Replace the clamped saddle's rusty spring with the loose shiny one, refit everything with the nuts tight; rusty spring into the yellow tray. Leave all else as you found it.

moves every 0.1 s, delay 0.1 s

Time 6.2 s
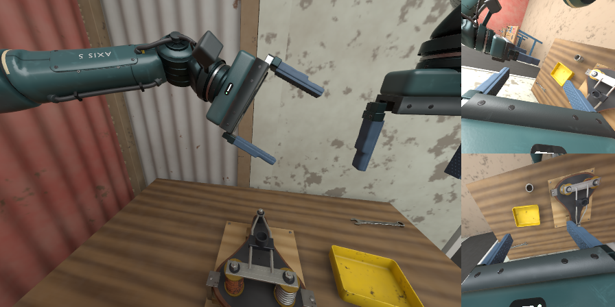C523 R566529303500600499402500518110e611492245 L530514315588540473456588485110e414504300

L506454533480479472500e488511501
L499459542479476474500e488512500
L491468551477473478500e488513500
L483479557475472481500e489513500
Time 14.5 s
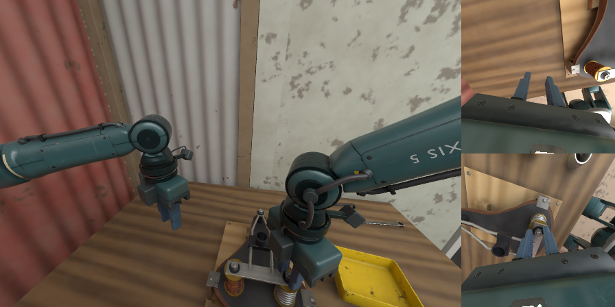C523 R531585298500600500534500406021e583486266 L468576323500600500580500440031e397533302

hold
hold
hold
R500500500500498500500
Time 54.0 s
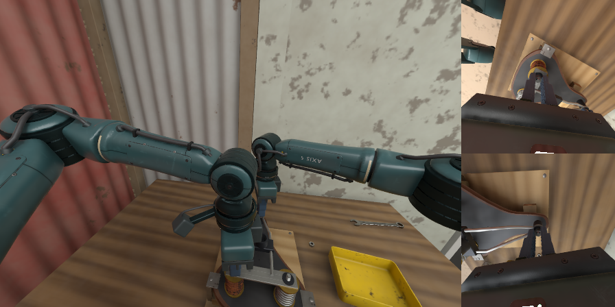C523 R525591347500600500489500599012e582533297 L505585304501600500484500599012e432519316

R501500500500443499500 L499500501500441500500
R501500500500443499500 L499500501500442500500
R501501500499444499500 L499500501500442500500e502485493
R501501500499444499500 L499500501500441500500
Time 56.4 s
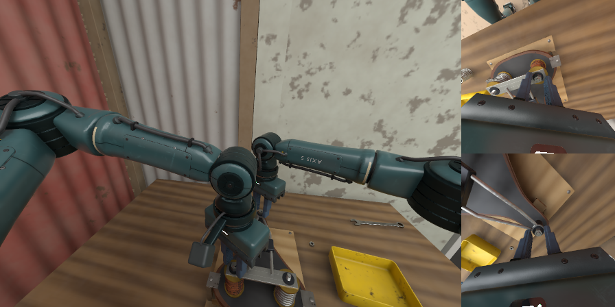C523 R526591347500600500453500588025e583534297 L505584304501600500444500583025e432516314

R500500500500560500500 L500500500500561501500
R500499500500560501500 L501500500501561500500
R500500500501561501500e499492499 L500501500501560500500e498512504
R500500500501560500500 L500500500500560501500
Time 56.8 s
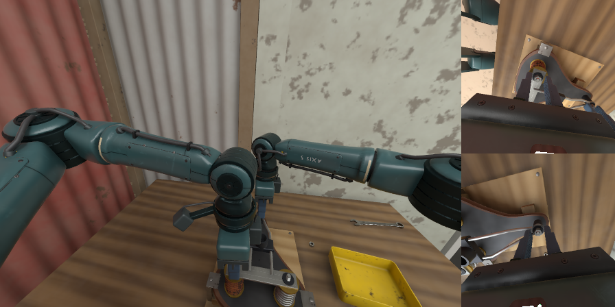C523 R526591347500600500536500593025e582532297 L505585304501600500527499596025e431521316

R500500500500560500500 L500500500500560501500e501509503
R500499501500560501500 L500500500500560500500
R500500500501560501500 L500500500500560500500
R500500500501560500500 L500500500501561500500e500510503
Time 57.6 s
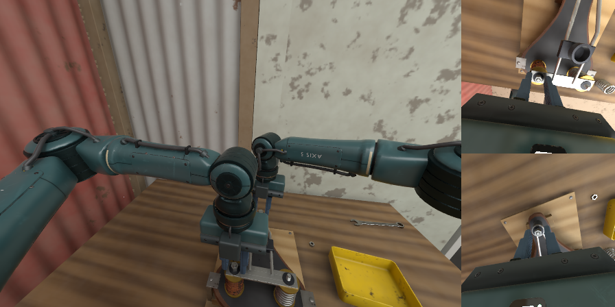C523 R526591347500600500591500459025e581528296 L505584304501600500595499468025e431529319

R500499500500560500500 L500500500501560500500
R500499500500560501500 L500501500500560500500e501506501
R500500500501557501475 L500500500500557501475
R501500500500538500500 L500500500500538500500
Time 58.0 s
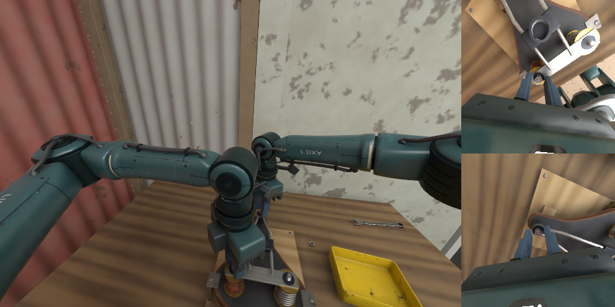C523 R526591347500600500520500402025e580523295 L505584304500600500529500404019e432533320

R500500500500513500500 L500500500500514500500
R500500500500480500500 L500500501500480500500
R500500500500454500500 L500500500500454500500
R500500500499442499500 L500500500500441500500e499489498
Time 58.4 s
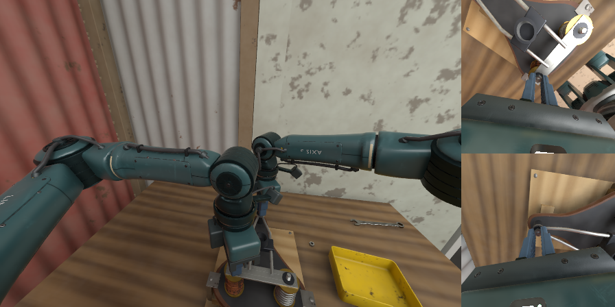C523 R526591347500600500527500404012e580523295 L505584304500600500535500406012e432533320

R500500500500440499500 L500500500500439500500
R500500500500439499500 L500500500500439500500
R500500499499439500500 L500500500500439499500
R500501499499439499500 L500500500500439499500e498489497
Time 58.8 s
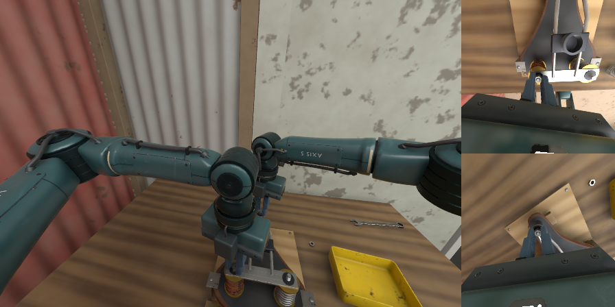C523 R526591347500600500595500468012e581527296 L505584304500600500597500477012e432529319

R500501499499439499500 L500500500499439499500
R500501499500438499500 L500500500499438500500
R501501499499438499500 L500500500499438500500e500489497
R501501499499438499500 L500500500500438500500
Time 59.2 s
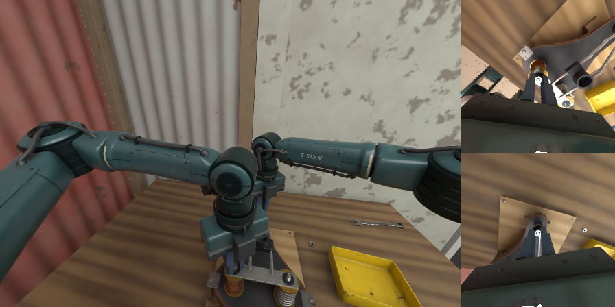C523 R526591347500600501591500542012e582530297 L505584304501600500586500551012e431526318

R501501499499439499500 L500500500500439500500
R501501499499439499500 L499500500500439500500e500487495
R501501499499439499500 L500500500500439500500
R501501500499440499500 L500500500500440500500
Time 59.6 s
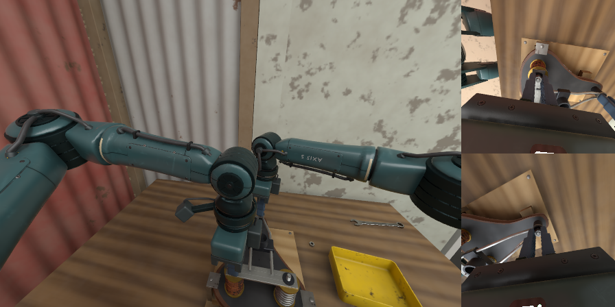C523 R525591347500600500515500599012e582533297 L505584304500600500506500600012e432519316

R501501500499439499500e500502500 L500500500500438500500e500488496
R501501500499439499500 L500500500500439499500e500485494
R501501500500439499500 L500500500500439499500
R501501500500439499500 L500500500499439499500e501485493
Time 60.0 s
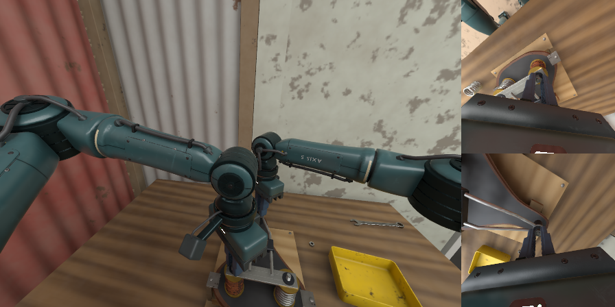C523 R525591347500600500434500575012e583534297 L505584304501600501427500569012e432514314

R501501500499439499500 L500500500499439500500
R501501500499439499500 L500500500499439500500
R501501500499439499500 L500500500500438500500e502484492
R501501500500439499500 L500500500500439500500
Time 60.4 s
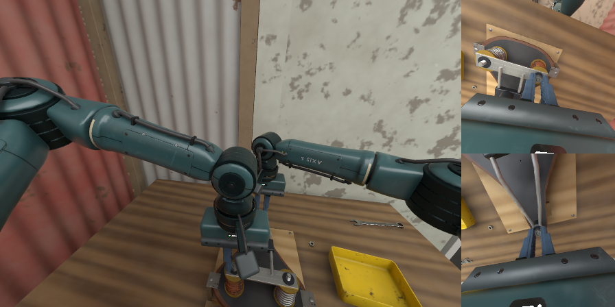C523 R526591347500600500400500498012e583536298 L505584304500600500401500488012e433508311

R501501500500442499500 L500500501500443499500e504483490
R501501500500463499500 L500500501500463499500
R500501500500485500500 L499500501500485500500
hold
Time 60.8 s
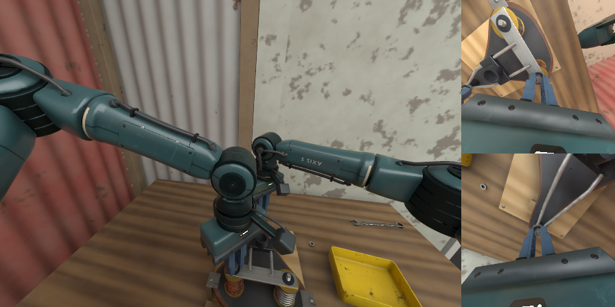C523 R526591347500600500416500446012e583537298 L505584304501600500421500438012e435503308

hold
R501501500499502500513 L500500500500502500513
R501501500500507500500 L500500500500507500500
R500501500500527500500 L500500500500527500500
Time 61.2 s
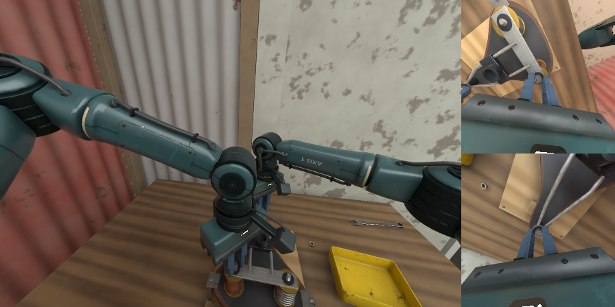C523 R526591347500600500414500449025e583537298 L505584304501600500419500441025e434504308

R499500500500547500500 L500500500501548500500
R499499500500558500500 L500500500501558500500e497515508
R500499500501560500500 L500500500500560501500
R500500500501560500500 L500500500500560501500e498514507
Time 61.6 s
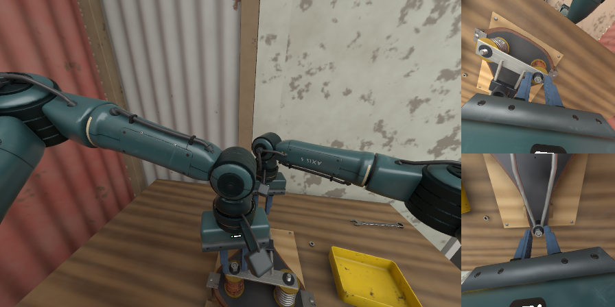C523 R526591347500600500402500522025e583536298 L505584304501600500401501512025e433510312

R500500500501560501500e499494500 L500500500500560501500
R500500500500560501500 L500500500501560500500
R500499500500560501500 L500500500500560500500e498514506
R500500501500560500500 L500501500500560500500
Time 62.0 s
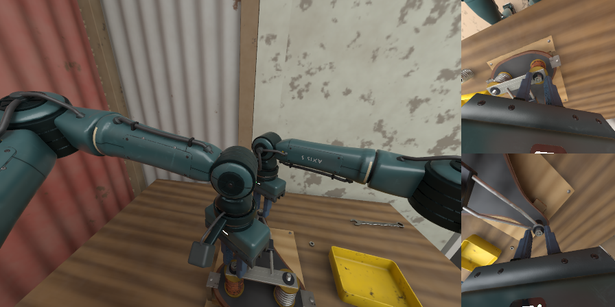C523 R526591347500600500452500588025e583534297 L505584304501600500444500583025e432516314

R500500500501560500500 L500500500500561500500e499512505
R500500500501561500500 L500500500501561500500
R500500500501561501500 L500500500501561501500
R500500500500560501500 L500501500500560501500e501511504
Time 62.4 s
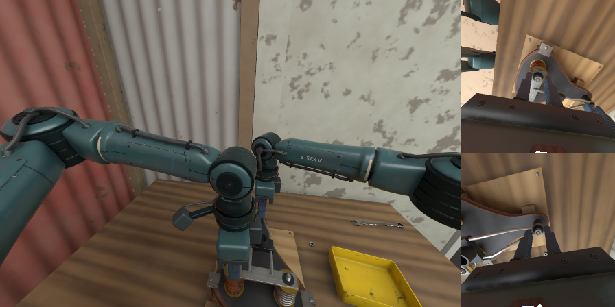C523 R526591347500600500536500593025e582532297 L505584304500600500527500596025e431521317

R500500500500561501500e498492499 L500500500500561500500
R500500500500561500500 L500500500500560500500
R499499500501560500500 L500500500501560500500e500510503
R500500500501560500500 L500500500501560500500
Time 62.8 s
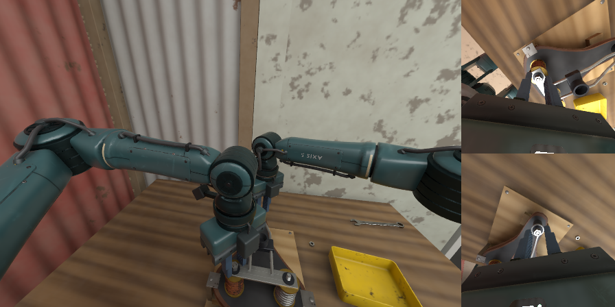C523 R526591347500600500594500534025e582529297 L505584304500600500590500543025e432526318

R500500500501561501500 L500500500501561500500
R500500500500561501500 L500501500500561501500e501509503
R500500500500561501500 L500500500500561501500
R500500500500560500500 L500500500500560500500
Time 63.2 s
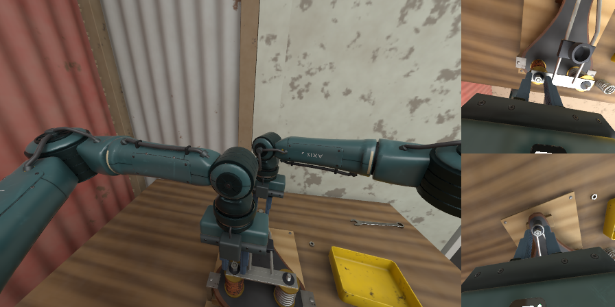C523 R526591347500600500587500450025e581527296 L505584304500600500591500459025e432530319

R499500500500560500500 L500500500500561500500e500509502
R500500501500560500500 L500500501500561500500
R500499500501557501475 L500500500501556500475
R500499500501538501500e498491498 L500500500500538500500
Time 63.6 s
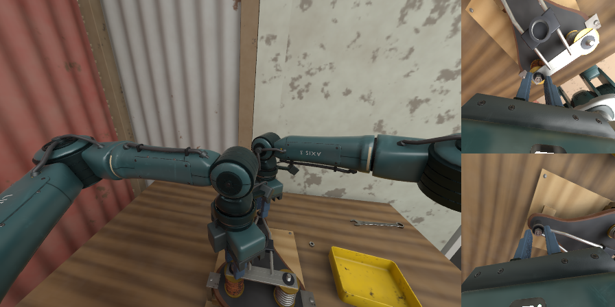C523 R526591347500600500530500404025e580525296 L505584304500600500538500408025e432533320

R500500500500514500500 L500500500500514500500
R501500500499481499500 L500500501500481500500e499495499
R500500500499454499500 L500500500500454500500
R500500500500441500500 L500500500500441500500
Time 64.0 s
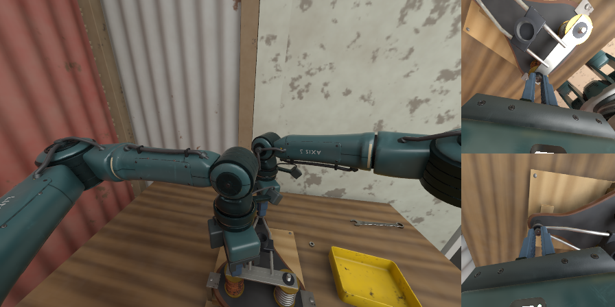C523 R526591347500600500526500404012e579523296 L505584304500600500535500406012e432534320

R500500500500439500500 L500500500500439500500e499490498
R501501500500439500500 L500500500500439500500
R501501500499440499500 L500500501500439500500e499488497
R501501500499439499500 L500500501500439500500
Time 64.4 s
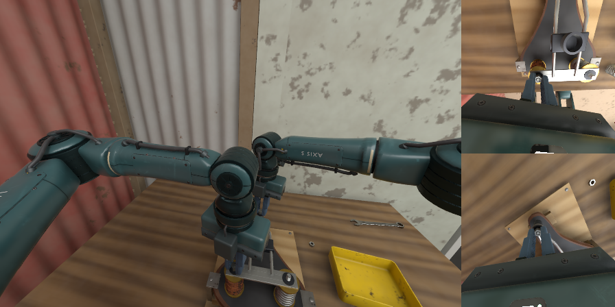C523 R526591347500600500595500468012e581527296 L505584304500600500597500477012e432529319

R501501500500439499500 L500500501500439499500
R501501500500439499500 L500500500500439499500e499489497
R501501500500439499500 L500500500500439500500
R501501500499439499500 L500500500500439500500
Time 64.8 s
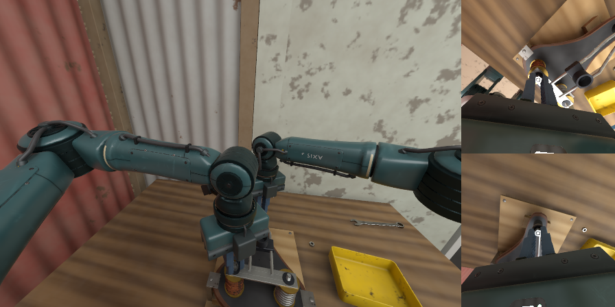C523 R526591347500600500591500543012e582530297 L505584304501600500586499551012e432526318

R501501500499439499500 L500500500500439500500e500488496
R501501500500438499500 L499500500499438500500
R501501500500440499500 L499500500499439499500e498488495
R501501500500439499500 L499500500500438499500
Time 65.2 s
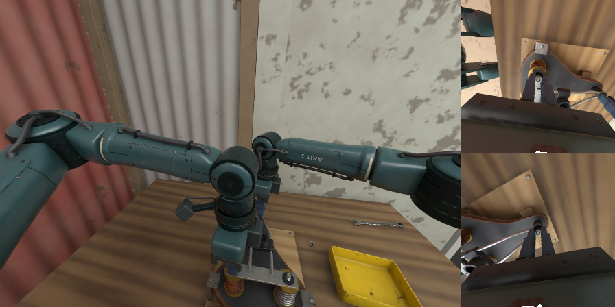C523 R526590347499600500515500599012e583533297 L505584304501600500506500600012e431520316

R501501500499439499500 L499500500500439500500e501485494
R501501500499438499500 L499500500499439500500
R501501499500439499500 L499500500499439500500
R501501499500439499500 L499500500499438500500e502486494
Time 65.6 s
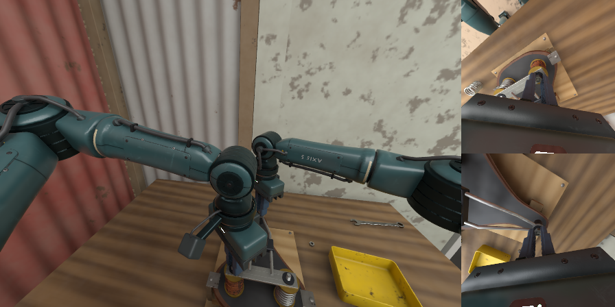C523 R526590347499600500443500582012e583534297 L505584304501600500435500576012e432515314

R501501499499439499500 L499500500499439500500
R501501499499438499500 L499500500500438500500e504483492
R501501499499439499500 L500500500500439500500
R501501499499439499500 L500500500499439500500e504482490
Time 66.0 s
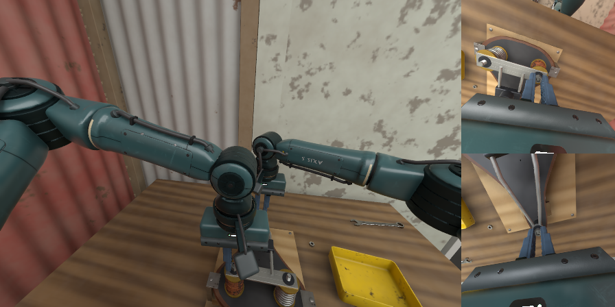C523 R526590347499600500400499498012e583537298 L505584304501600500401501488012e433508311

R501501499499443499500 L500500500499443500500
R501501499500463499500 L500500500500463500500
R501501499500486499500 L500500500500486500500
hold
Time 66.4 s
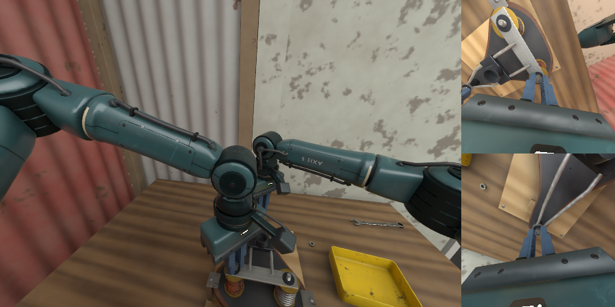C523 R526590347499600500416499446012e583537298 L505584304500600500421500439012e434503308

hold
R500500500500500500500
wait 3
R501501500500502500513 L500500500500501500513
R501501500500507499500 L500500500500507500500
R500501500500527499500 L500500500500526500500
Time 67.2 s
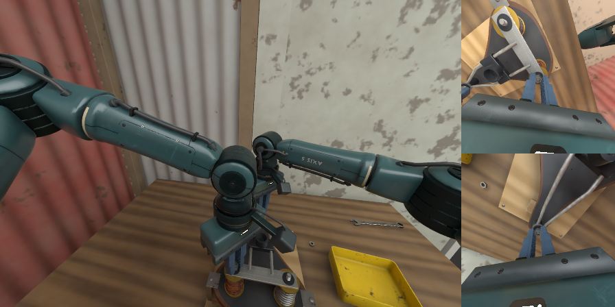C523 R526590347499600500415499448019e583537298 L505584304500600500420500440019e434504308

R499500500500547500500 L500500500501547500500
R500500500500558501500 L500500500501558500500e497514508
R500500500500560501500 L500500500500561501500
R500500500500560500500 L500500500500560501500
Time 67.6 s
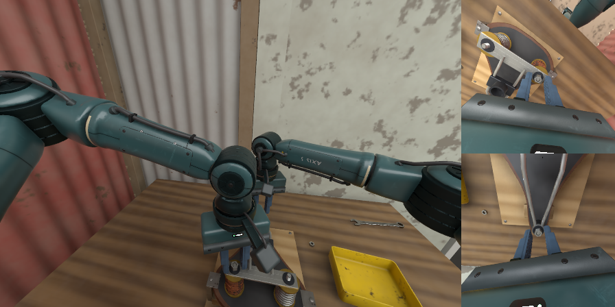C523 R526591347500600500401500510025e583537298 L505584304501600501400501501025e433510312

R500500500500561500500 L500501500500560500500e497515507
R500500500501561500500 L500500500500560500500
R500500500501560501500 L500500499501560501500
R500500500501560501500 L500500500501561501500e499512505
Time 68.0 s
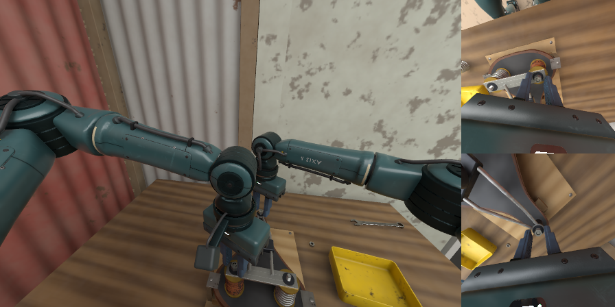C523 R526591347500600500435500576025e583536298 L505584304501600500428501569025e432515314

R500500500500560500500e498492499 L500500500500560500500
R500499500500560500500 L500500500500560500500
R500499500501561501500 L500500500500561500500e500512504
R500500499501560501500 L500500500500560501500
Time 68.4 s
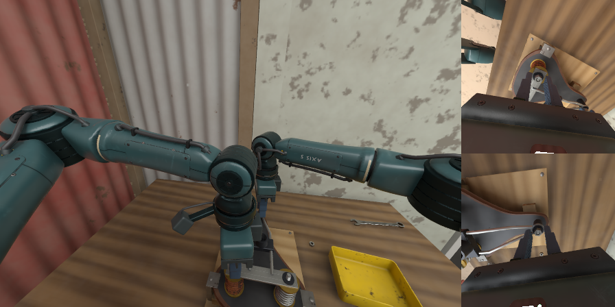C523 R526590347500600500526500597025e583533297 L505584304501600500516500599025e431521316

R500501499500560500500 L500500500501561500500
R499500500500560500500 L500501500501561500500e500509503
R500500501500560501500 L500500501500560500500
R500499500501561501500 L500500500500560501500
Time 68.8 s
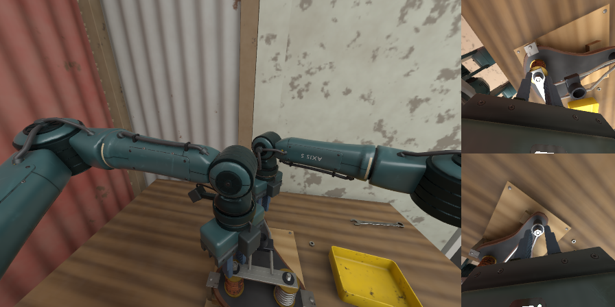C523 R526590347500600500585500553025e582531297 L505584304501600500580499561025e431525317

R501500500501561500500 L500500500501560500500e500511503
R499500500500561500500 L500500500501561500500
R500500500500561501500 L500500500500561500500e501508502
R500500500500560501500 L500501500500561501500
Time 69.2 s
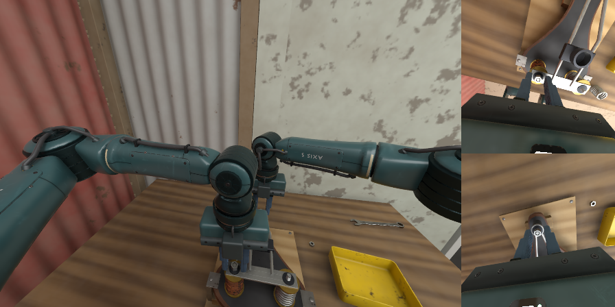C523 R526591347500600500591500459025e582529297 L505584304501600500595500468025e432530319

R500500500500560500500 L500500500501560500500
R499500500500561500500 L500500500501561500500e500509502
R500500500501557500475 L500500500500557500475
R500500500500537500500 L500500500500538501500
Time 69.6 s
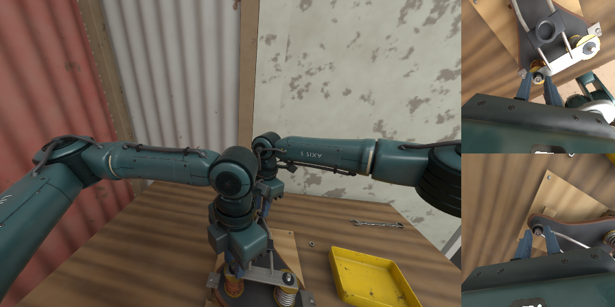C523 R526591347500600500529500404025e581526296 L505584304501600500538500407025e432534320

R500500500500513500500 L500500500500513500500
R500500500500481500500 L500500500500481500500
R500500500500455500500 L500500500500454500500e499490498
R500500500499442500500 L500500500500441500500
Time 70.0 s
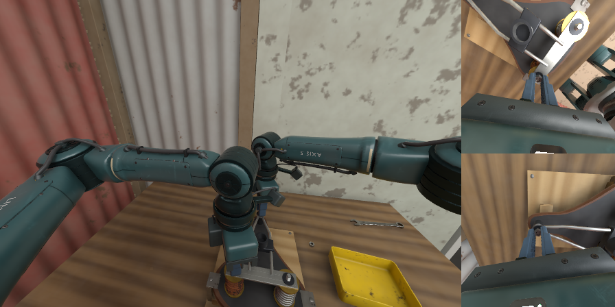C523 R526591347500600500517500402012e581526296 L505584304500600500526500404013e432535320

R500500500499439499500 L500500500500439499500
R500500500500438499500 L500500500500439499500e498492498
R500500500500439500500 L500500500500439500500
R501500499499439500500 L500500500499439500500e499488497
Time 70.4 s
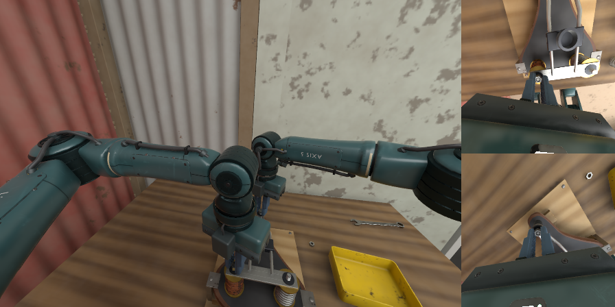C523 R526590347500600500591500458012e582530297 L505584304501600501594500466012e432529319

R501500499499439499500 L500500500499438499500
R501500499500438499500 L500500500500438500500
R501500499500438499500e500502500 L500500500500438500500e501488497
R501500499499439499500 L500500500500439500500
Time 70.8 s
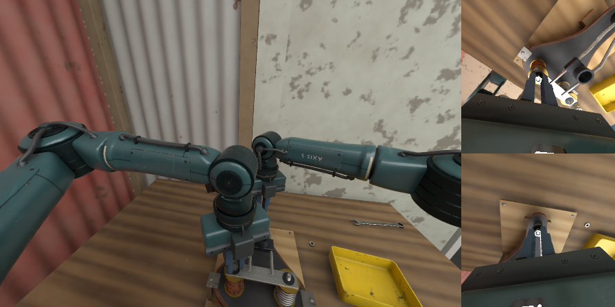C523 R526590347499600500591500542012e583532297 L505584304500600500586500550012e432525317

R501500500499439499500 L500500500500439500500
R501500500499439499500 L499500500500439500500e499489496
R501500500500439499500 L500500500500439499500
R501500500500439499500 L499500500500439499500e500485494
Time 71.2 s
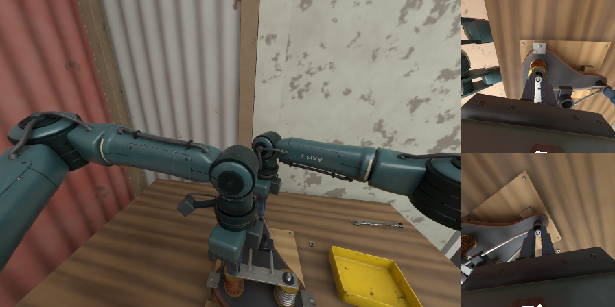C523 R526590347499600500536500593012e582533297 L505584304500600500527500596012e432521316

R501500500500439499500 L499500500499439500500
R501500500500439499500 L499500500499438500500
R501500500500439499500 L499500500499438500500
R501501500499439499500 L500500500500440500500e503484493
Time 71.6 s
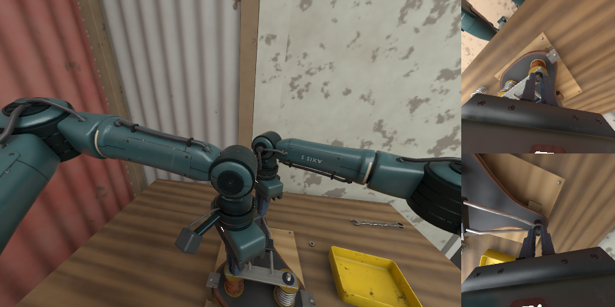C523 R525590347499600500443500582012e583536297 L505584304501600500435500576012e432515314

R501501500499439499500 L500500500500440500500
R501501500500439499500 L500500500500438500500
R501501500500439499500 L500500500500438500500e503484492
R501501500500439499500 L500500500500439499500
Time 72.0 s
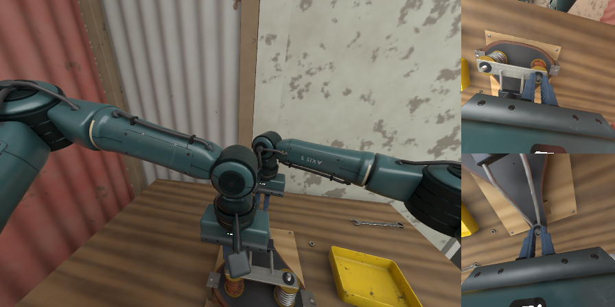C523 R526590347499600500402499520012e583537298 L505584304500600500401500510012e433510312

R501501500499443499500 L500500500500444499500e503484491
R501501500499463499500 L500500500500463499500
hold
R501501500500498500500
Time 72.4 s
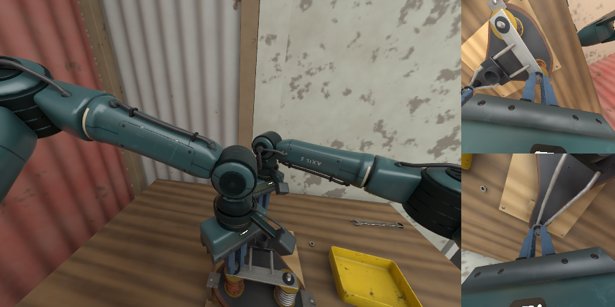C523 R526590347500600500416500447012e583538298 L505584304501600501421501439012e434504308

L500500500500500500500
R500500500
hold
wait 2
R500500500500502500513 L500500500500502500513
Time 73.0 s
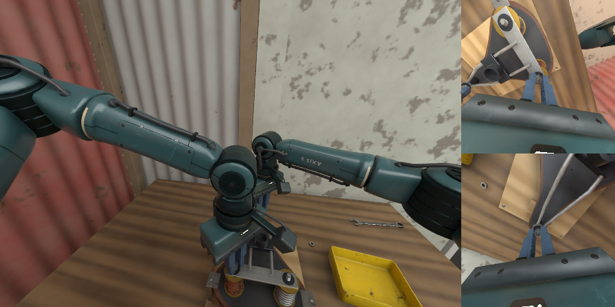C523 R526590347500600500416499446012e583538298 L505584304501600501421501438012e434504308

R501501500500507500500 L500500500500507500500
R500501500500526500500 L500500500500527500500
R500500500500547500500 L500500500500547501500
R499499500500558500500 L500500500500558501500e498514508
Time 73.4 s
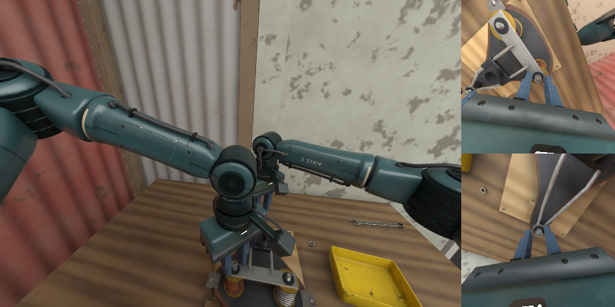C523 R526590347500600500408500460025e583538298 L505584304501600500413501451025e434505309

R500500500501560500500 L500500500500560500500
R500500500501561500500 L500500500500561500500
R500500500500560500500 L500501500500560500500e498514507
R500500500500561501500 L500501500501561501500
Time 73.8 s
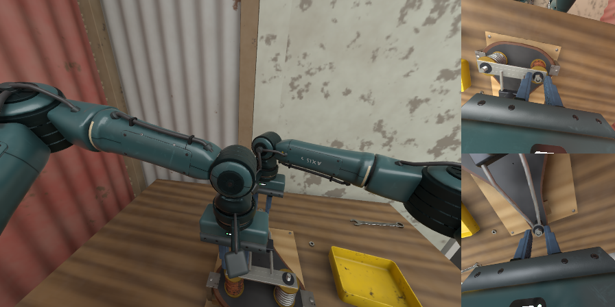C523 R526590347500600500414500551025e583537298 L505584304501600500410501543025e432514313

R500500500501560501500 L500500500501560501500
R500500500501561501500 L500500500500561500500e499514505
R500500500500560500500 L500500500500560500500
R500500500500560500500e499494499 L500500500500560500500
